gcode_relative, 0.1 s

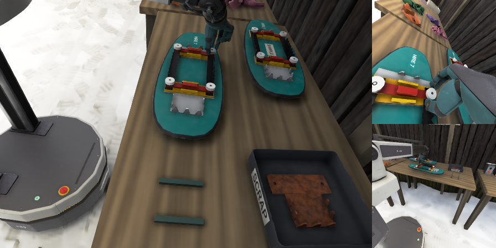R 764 117 924, 0 -2 -100, 41 91 -1, 32, tips 15 24 122, 24 71 123, 6 72 123, -9 32 78, -18 32 70. Base. Camera 705 -640 1338, 1 68 -73, 99 10 10

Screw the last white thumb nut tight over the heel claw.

G91 G1 X-0.1 Y-0.5 Z-0.5 A-0.2 B0.0 C11.9 S31.9
